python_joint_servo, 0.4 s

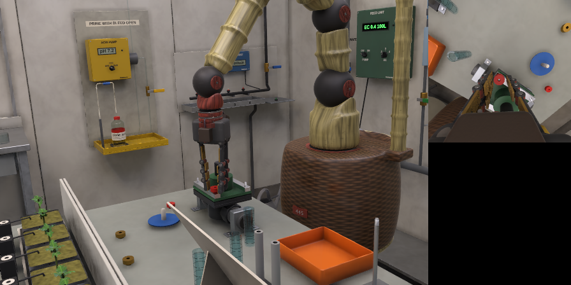R joints 5 4 35 104 0 37 -32, 504 -37 135, -1 0 -100, 46 -89 0, 34. Torso joints 269. Camera 1183 867 513, -59 -78 -23, -79 61 -5
arm.servo_j([0.081, 0.077, 0.612, 1.807, 0.003, 0.648, -0.565])
arm.gripper.move(0.034)
torso.move(0.269)

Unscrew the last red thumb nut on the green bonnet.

arm.servo_j([0.083, 0.077, 0.612, 1.809, 0.009, 0.645, 0.439])
